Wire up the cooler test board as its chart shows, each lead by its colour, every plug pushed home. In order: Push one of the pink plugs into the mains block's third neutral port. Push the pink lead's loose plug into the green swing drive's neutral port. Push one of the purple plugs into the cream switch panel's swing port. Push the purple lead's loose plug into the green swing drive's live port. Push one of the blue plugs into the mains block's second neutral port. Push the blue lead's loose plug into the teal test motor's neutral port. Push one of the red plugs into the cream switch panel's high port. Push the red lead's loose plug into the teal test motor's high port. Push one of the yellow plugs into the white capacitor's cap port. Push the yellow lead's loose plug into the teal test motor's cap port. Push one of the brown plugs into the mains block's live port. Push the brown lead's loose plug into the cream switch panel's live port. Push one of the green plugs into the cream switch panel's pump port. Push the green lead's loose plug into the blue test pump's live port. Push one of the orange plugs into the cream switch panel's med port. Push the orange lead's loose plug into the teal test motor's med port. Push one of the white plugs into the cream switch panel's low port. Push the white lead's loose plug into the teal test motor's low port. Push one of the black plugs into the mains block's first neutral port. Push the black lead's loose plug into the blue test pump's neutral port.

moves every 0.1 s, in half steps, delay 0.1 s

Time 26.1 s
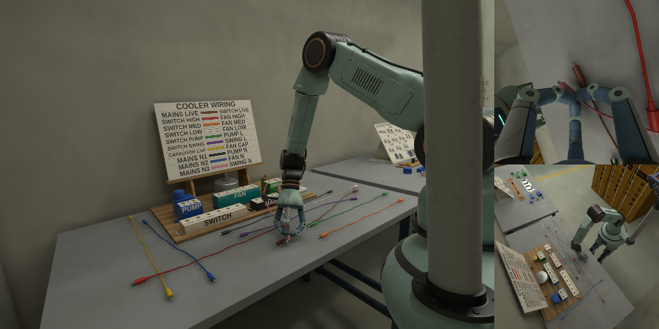C512 R526601433486589456527546584001t500491629i508501633m492502633e554467428

R501476503t500508496i480492483m520491483
hold
R499500502498500499500t500508495i479492483
hold
Rt500509495i479492482m521491482
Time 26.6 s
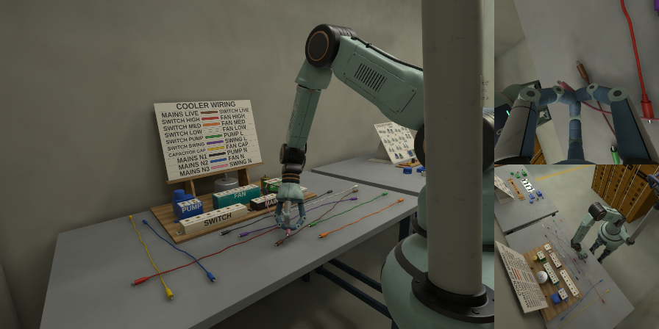C512 R526598434486588455527547584001t500491629i508501634m492501634e555465427

R500498500
R501484503
R504468510504498502500t500509494i478491481
R509450521509494506500
R511438531514492508500
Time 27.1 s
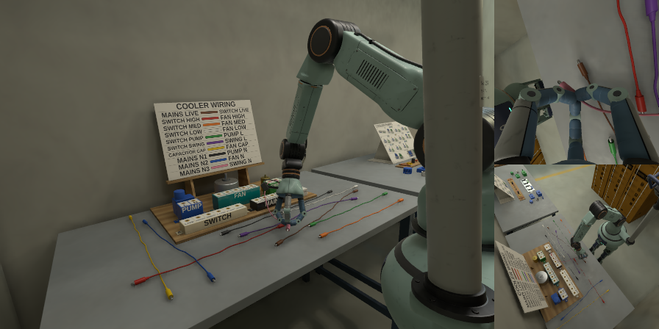C512 R526593435485589457525545585000t500491630i508501634m492502634e557462425

R517436544521488513500
R521444556526486515500
R524454568529486514500
R525466573529486514500
R524474574532484513500
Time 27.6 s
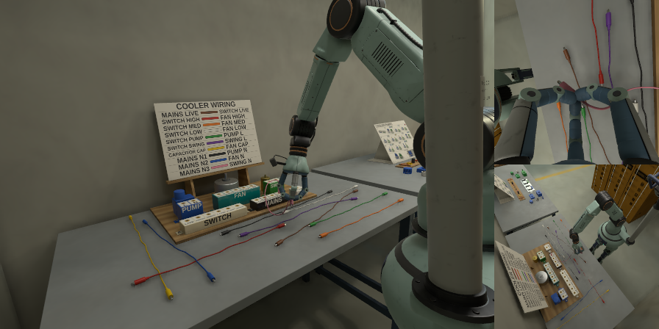C512 R532578451478594476510527596000t500491630i508501634m492502634e566450417

R527478578532484513500
R528482576532486513500
R526482575532488511500
R524480574535488510500
R526480575535486510500
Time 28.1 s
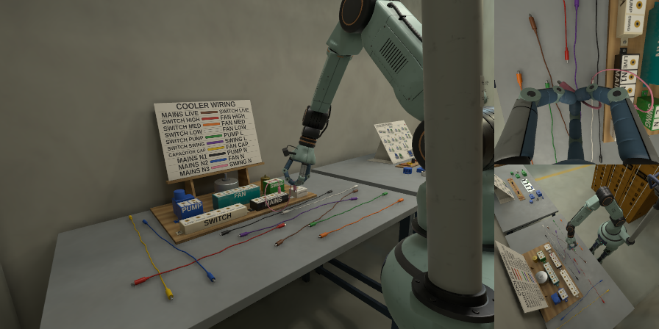C512 R539572473469595501495497600000t500491630i508501634m492502634e574447417

R526482573533486509500
R526482573536488508500
R524482574536488508500
R524482574536488508500
R522482578536488506500
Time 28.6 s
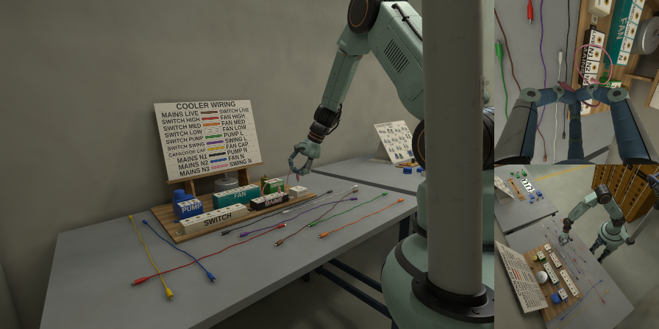C512 R547566496459587529483462591000t500491630i508501634m492502634e581448420

R520482579537488504500
R511484580537488504500
R501486582537488504500
R485492585538490502500
R473496584538490502500
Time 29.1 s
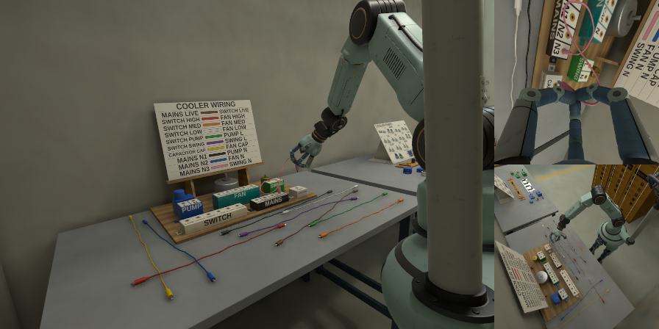C512 R548562519453572550475434571000t500491630i508501634m492502634e583454427

R459502580538490502500
R448506576539490501500
R442514574537490500500
R441524571532492500500
R447540561522496500500
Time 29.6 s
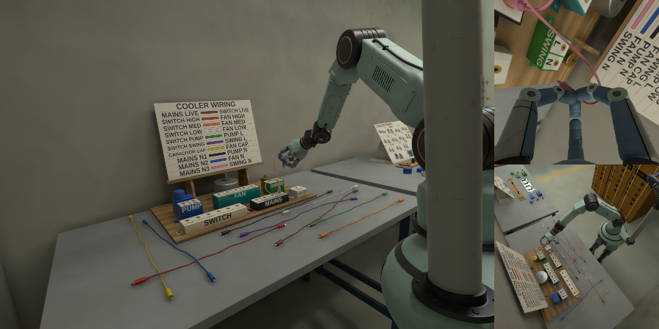C512 R535565541447554566469416544000t500491630i508501634m492502634e577469439

R460552544511498500500
R476552523
R491544507
R496526500
R498510499
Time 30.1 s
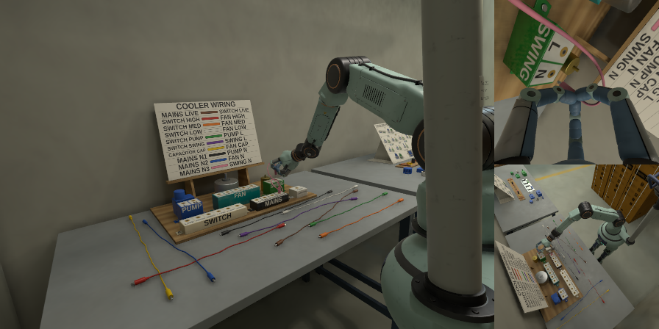C512 R530576547447551568468414540000t500491630i508501634m492502634e574481445

hold
hold
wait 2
R500502500498500504500
R500506500498500506500
R502510501498500506500
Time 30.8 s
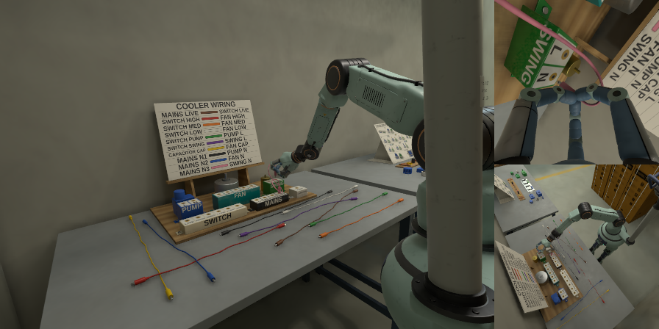C512 R530577547446550567470414541000t500491630i508501634m492502634e574483446

R500512500498500506500
R501512498
R501510498
R500510500
R500512500498500499500
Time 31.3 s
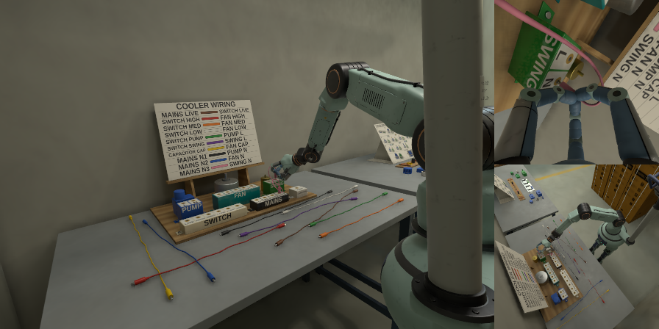C512 R530580547444549567472413541000t500492630i508501634m492502634e575485447

R500516500497500497500
R500520500495500496500
R500522500495500496500t500509494m522490481
R498524499
R498526499496500498500
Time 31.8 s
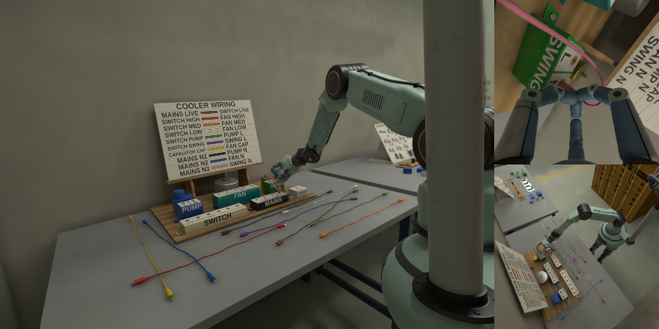C512 R530582547445552566470415543000t500493630i508502635m493503635e574486447

R499520502i477490480
R498520499
R498518499
R498514499t500508494m522488480
R498508499
R498504499i477489480
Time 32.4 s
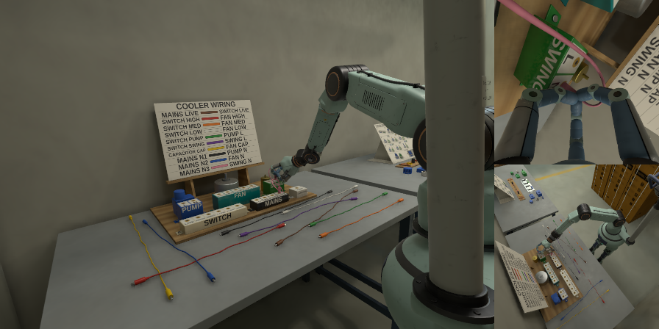C512 R530583547445552566470415543000t500493630i508503635m493504635e574486447

R498502499
R498500499t500509493
hold
hold
Rt500507494i480491482m520490482
Rt500500498i491497490m509496490
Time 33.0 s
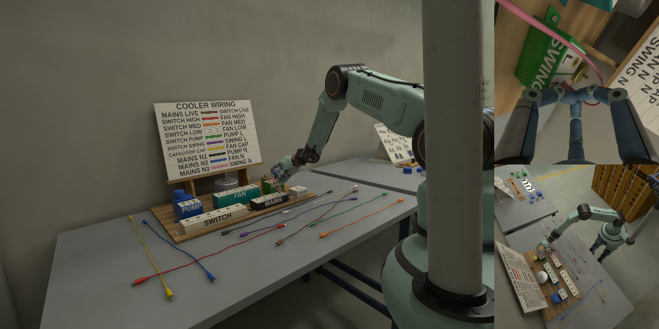C512 R530582547446553565470415544000t500493630i508502635m493503635e574486447

Rt500491502i504505496m496504496
Rt500489503i508508498m491507498
Rt500489503i509509499m491508499
Rt500491503i507505501m493505501
Rt500492503i503502501m497502501
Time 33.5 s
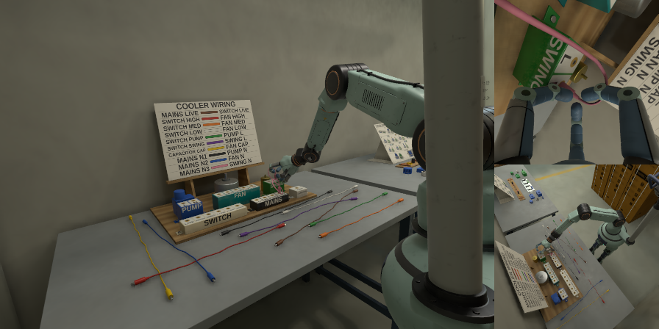C512 R529582547446553565470415544018t500485631i515509632m485509632e574486447

Rt500492503
R506500496t500491503m500499500
R511488489
R520472478t500492503
R532456463t500498501m501500500
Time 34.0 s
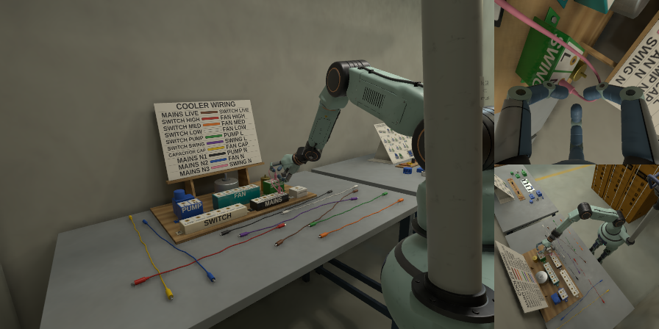C512 R532579544446553565470415544026t500476634i517510633m483509633e575481445

R541446452498496495500t500504499
R544444449495490485500t500505499
R542450450493484475500t500504499
R536454454490480470500
R534460460489480469500
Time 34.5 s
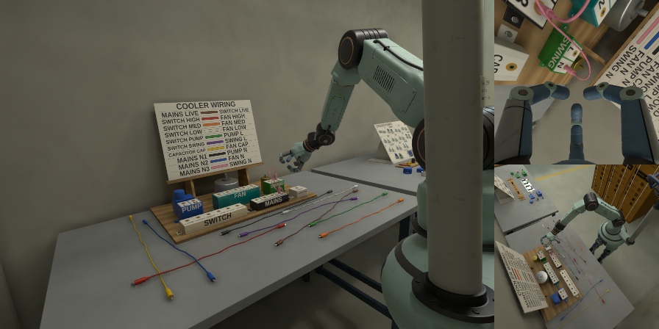C512 R542566532448562559456422544023t500480633i517510633m484510633e580465437

R532464463489482469500
R531466465490482470500
R536466465490482470500
R540472465489482468500
R549480464490480466500
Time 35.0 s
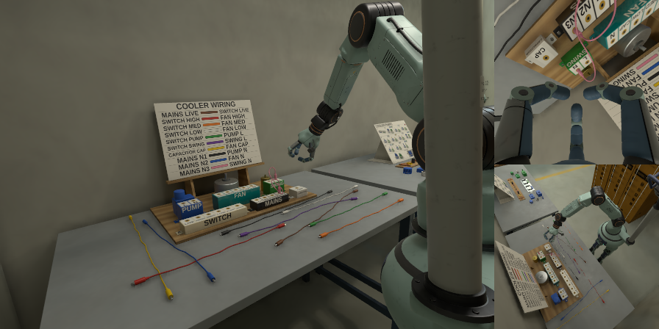C512 R552556521460581543427443539023t500480633i517510633m484510633e583452425

R556490469490480466500
R558502474488482467500
R560516481488480465500
R556528488490480466500
R553536491489482468500
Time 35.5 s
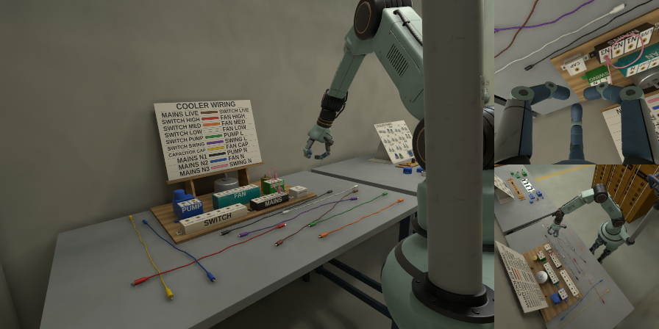C512 R566557514477593530409469528023t500480633i517510633m484510633e585450423

R552538493489482468500
R551540497492480467500
R551542497492480467500
R549540496489482468500
R549542496490482466500
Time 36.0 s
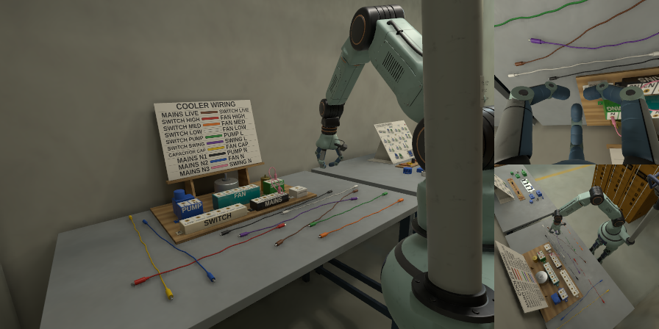C512 R581568512501598519401499511023t500480633i517510633m484510633e585455428

R546544499492480467500
R543546500492480467500
R543550500492480467500
R540552501492480467500
R535552503491482468500
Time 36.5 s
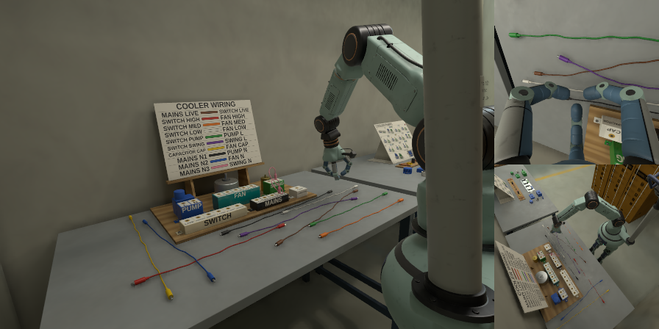C512 R594581511528595513405529491023t500480633i517510633m484510633e583463436

R530550506492484471500
R526548506494486478500
R521544506497490486500
R516532504499496491500
R508514501
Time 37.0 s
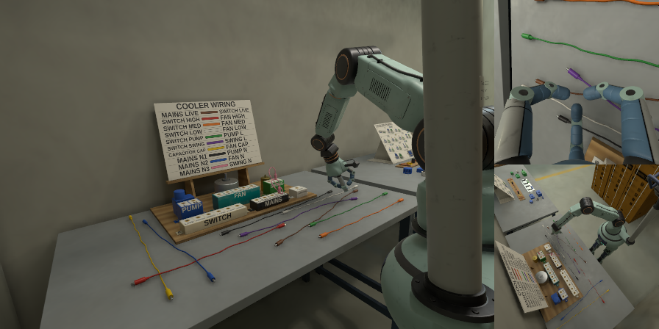C512 R602594512544589512414546477023t500480633i517510633m484510633e580475443

hold
hold
hold
R510518502
R523536503
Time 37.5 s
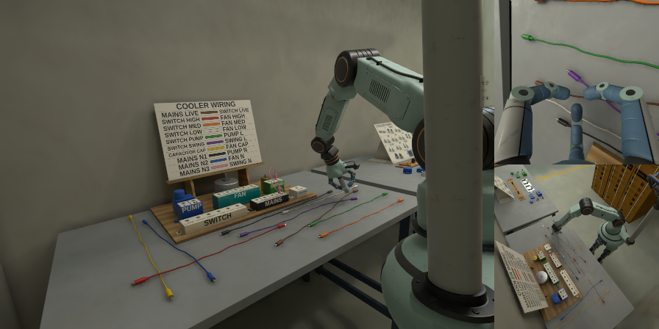C512 R603595512545588513415547477023t500480633i517510633m484510633e580477444

R527548502
R526552500
R518544499
R506530500
R500516500
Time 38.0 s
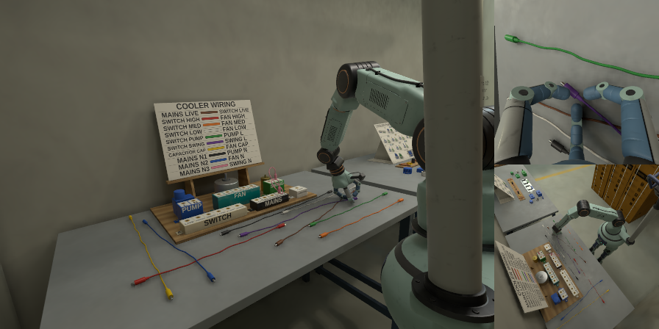C512 R608607513545588513415547477022t500480633i517509632m484509632e583485449

hold
Ri500501501
Ri500502501m499502501
Rt500505500i496499501m503499501
Rm504499501
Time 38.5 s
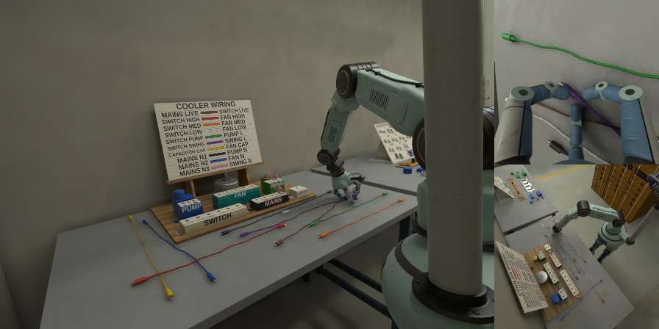C512 R608607513545588513415547477021t500481633i516508632m484508632e583485448

Rt500505500i496499501
Rt500504500i495498500m505498500
Rt500504500i495498500m505498500
Ri495497500m505498500
Rt500504500i495497500m505498500
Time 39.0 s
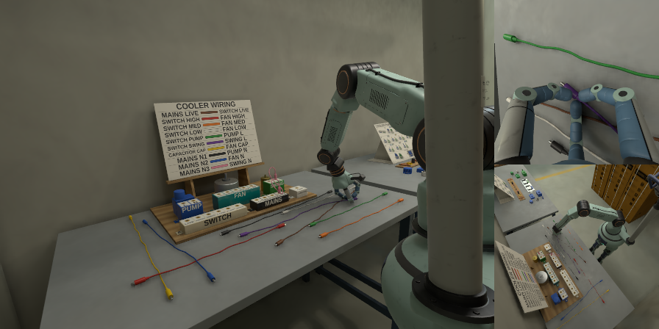C512 R609607513545588513415547477009t500484632i509506633m490505633e583485448

Ri500500499m505498499
Rt500504500m501500499
Rt500501499i495497497m504499497
Rt500506497i488493492m511495492
Rt500510494i483490486m517492486
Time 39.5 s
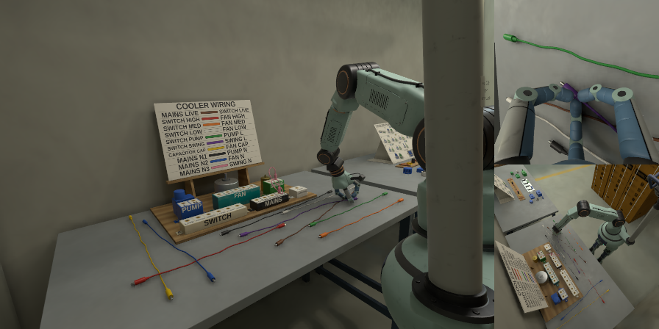C512 R608607513546588513415547477006t500486631i509504633m491503633e583485449

R500506500t500511494i481490484m519491484
R498492499
R496470498498502504500t500507497
R491446496501504509500i481492484m519493484
R485428494502506516500t500507496
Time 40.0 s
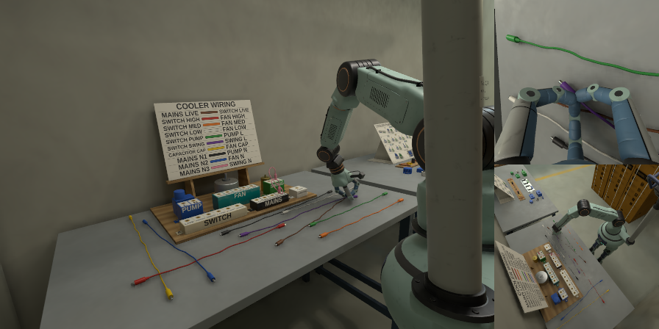C512 R607601512543590512413545479001t500492628i508502633m491501633e583480446

R474418489501508524500m520492484
R462416487501512530500
R442424483502514533500t500508496
R424442476503512536500i480492483
R412462473503512536500t500508495i480491483m520492483
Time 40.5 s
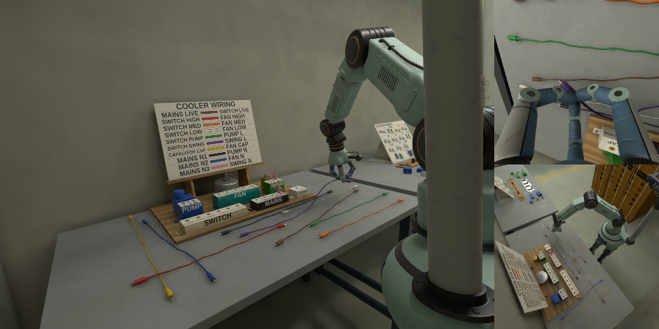C512 R596582509521597512403523488001t500492629i508502633m492501633e585465437

R406478471501512535500t500508495
R402486469503512536500
R402488471503512536500m521492482
R401490468502512538500
R399490468502512538500t500509494i479491482
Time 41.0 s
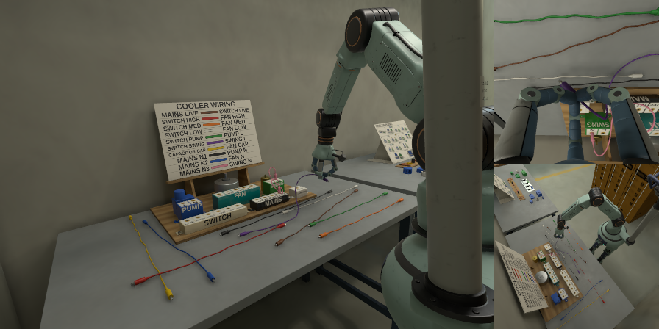C512 R566576500488598515401488501001t500492629i508502634m492501634e581455428

R402490469503512536500
R401490468503512536500
R402490471503512536500
R406490471503512536500
R410490472504512534500
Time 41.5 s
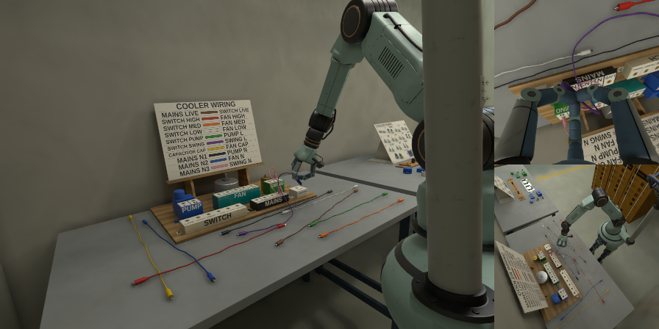C512 R542573493463591521409461511000t500492630i508502634m492501634e577452423

R414490474504510532500
R417490475502510531500
R417490477502510531500
R413492476504510532500
R409492474504512532500
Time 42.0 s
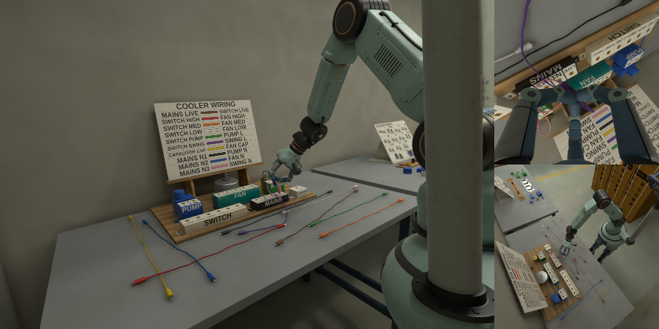C512 R515570485440575529427434519000t500492630i508502634m492501634e570451420

R403494478504512534500
R400498485505512536500
R402510503504512534500
R410524520504510527500
R433546521503506519500
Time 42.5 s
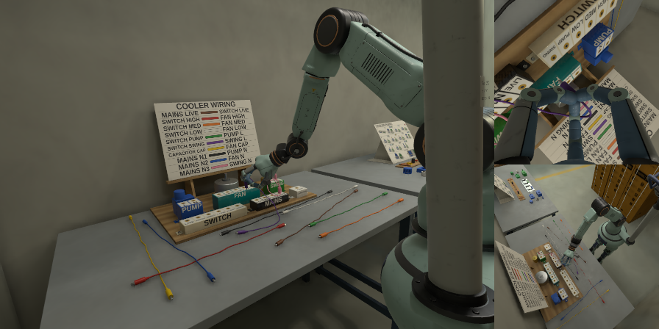C512 R491571484426556538449417524000t500492630i508502634m492501634e560458422

R459562516503502510500
R479560509
R494548504
R500526500499502502500
hold
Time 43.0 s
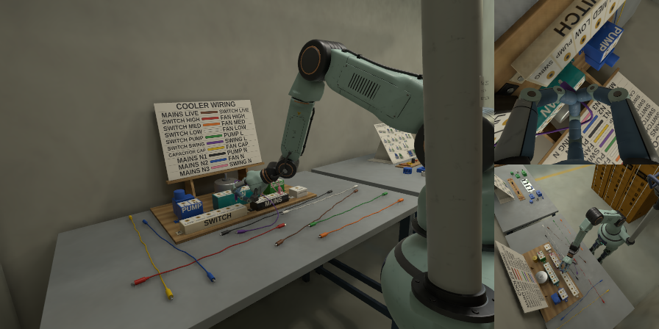C512 R483584487424551540455414523000t500492630i508502634m492501634e551473430

R501500498500500500500
hold
hold
hold
hold
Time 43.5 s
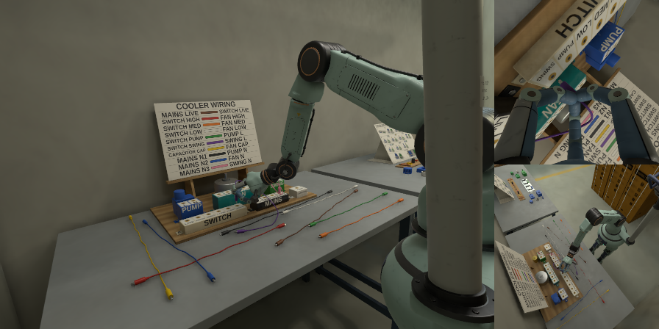C512 R483584487424551540455414524000t500492630i508502634m492501634e551473430

hold
hold
hold
hold
hold
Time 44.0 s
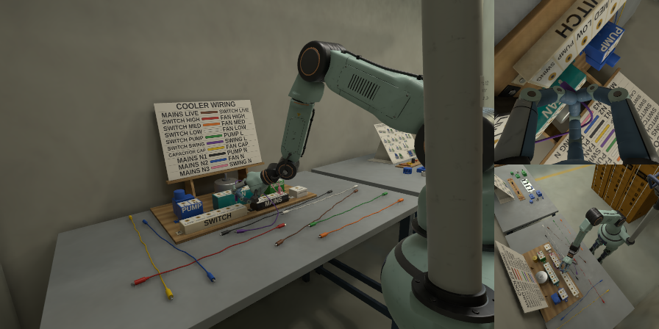C512 R483584487424551540455414524000t500492630i508502634m492501634e551473430

hold
hold
hold
hold
hold
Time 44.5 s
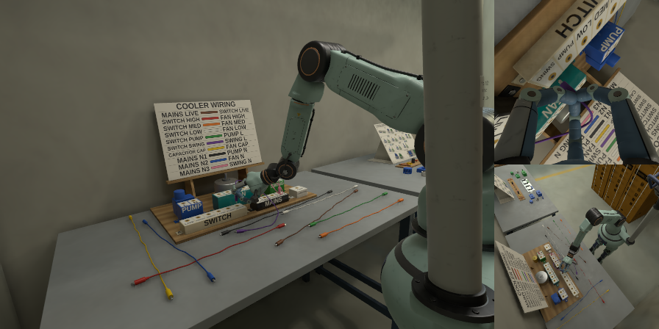C512 R483584487424551540455414524000t500492630i508502634m492501634e551473430

hold
hold
R500504500
R502508501
R502510501
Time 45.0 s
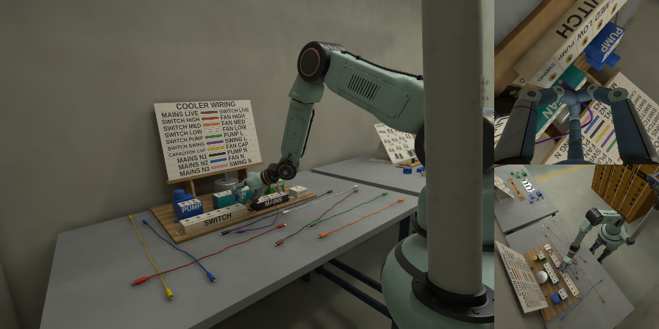C512 R483585487424551540455414524000t500492630i508502634m492501634e551474431

R502512501503500499500
R502512501
R500510500
R500512500
R500514500m521491482
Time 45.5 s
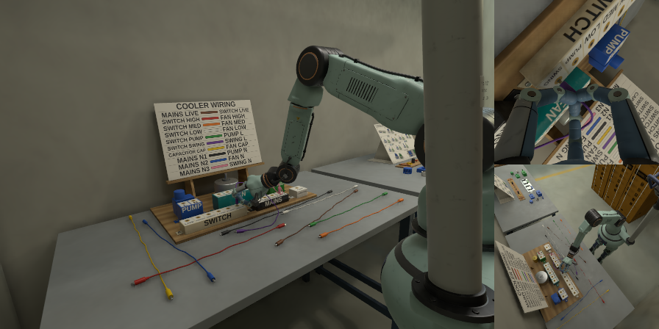C512 R484588487424551541455414523000t500492630i508502634m492501634e550476432

R500516500499500497500
R500518500498500495500
R500522500
R500524500497500497500
R499520502m522490481
